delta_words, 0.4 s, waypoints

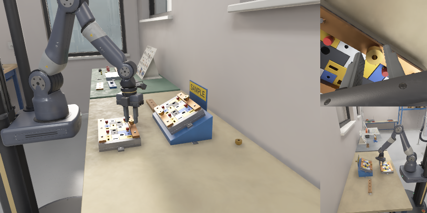R -140 393 985, 0 100 0, 91 0 -42, 33. Base. Camera 457, -1 32 95, 100 3 0

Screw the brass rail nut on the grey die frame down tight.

R left 1 ccw 55 B500500500
